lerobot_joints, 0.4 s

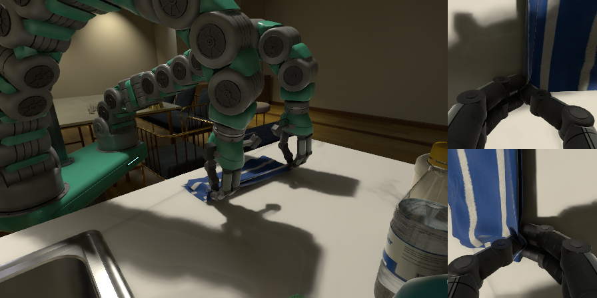R joints 14 12 -4 18 17 29 32, 591 -238 940, -22 21 -95, 67 -67 -30, 0, tips 0 -7 145, 12 5 147, -12 5 145. L joints -22 24 -2 -1 -7 37 -23, 767 -59 941, 3 12 -99, -71 70 6, 0, tips 0 6 146, 12 -4 148, -12 -5 148. Camera 693 -691 1211, -17 92 -35, 98 18 -2
{"right_j1.pos": 13.9, "right_j2.pos": 12.2, "right_j3.pos": -4.3, "right_j4.pos": 18.0, "right_j5.pos": 16.9, "right_j6.pos": 28.7, "right_j7.pos": 31.9, "right_grip.pos": 0, "right_thumb_x.pos": 0.0, "right_thumb_y.pos": -7.2, "right_thumb_z.pos": 144.8, "right_index_x.pos": 11.5, "right_index_y.pos": 4.9, "right_index_z.pos": 147.1, "right_middle_x.pos": -11.5, "right_middle_y.pos": 5.2, "right_middle_z.pos": 145.3, "left_j1.pos": -21.7, "left_j2.pos": 24.5, "left_j3.pos": -1.5, "left_j4.pos": -1.1, "left_j5.pos": -6.5, "left_j6.pos": 37.3, "left_j7.pos": -22.8, "left_grip.pos": 0, "left_thumb_x.pos": 0.0, "left_thumb_y.pos": 6.0, "left_thumb_z.pos": 146.0, "left_index_x.pos": 11.5, "left_index_y.pos": -3.9, "left_index_z.pos": 147.8, "left_middle_x.pos": -11.5, "left_middle_y.pos": -5.1, "left_middle_z.pos": 147.6}

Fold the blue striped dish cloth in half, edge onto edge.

{"right_j1.pos": 14.2, "right_j2.pos": 12.6, "right_j3.pos": -4.0, "right_j4.pos": 17.7, "right_j5.pos": 16.6, "right_j6.pos": 28.8, "right_j7.pos": 31.5, "right_grip.pos": 0, "right_thumb_x.pos": 0.0, "right_thumb_y.pos": 15.9, "right_thumb_z.pos": 131.0, "right_index_x.pos": 11.5, "right_index_y.pos": -14.9, "right_index_z.pos": 135.7, "right_middle_x.pos": -11.5, "right_middle_y.pos": -11.3, "right_middle_z.pos": 136.8, "left_j1.pos": -21.7, "left_j2.pos": 24.6, "left_j3.pos": -1.7, "left_j4.pos": -0.9, "left_j5.pos": -6.9, "left_j6.pos": 36.7, "left_j7.pos": -22.4, "left_grip.pos": 0, "left_thumb_x.pos": 0.0, "left_thumb_y.pos": -20.2, "left_thumb_z.pos": 130.0, "left_index_x.pos": 11.5, "left_index_y.pos": 18.6, "left_index_z.pos": 135.2, "left_middle_x.pos": -11.5, "left_middle_y.pos": 15.9, "left_middle_z.pos": 136.6}
